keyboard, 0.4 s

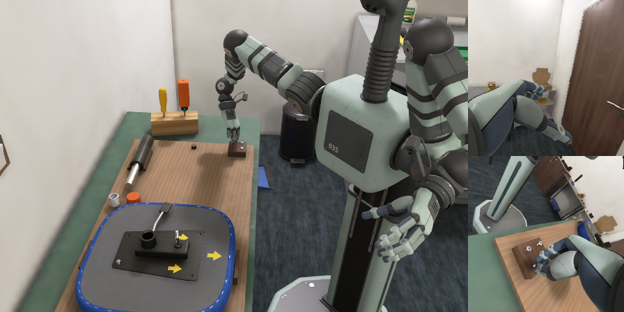R 14 928 1427, -2 100 1, 28 2 -96, 3, tips 13 29 105, 20 45 106, 6 45 106, -8 35 51. L 242 522 532, -88 47 -7, 5 23 97, 81, tips 13 10 103, 18 -89 104, 3 -89 105, -11 -90 102. Base. Camera 992, 1 58 82, 100 -2 0

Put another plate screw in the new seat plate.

R> a1 r28 s4 x3
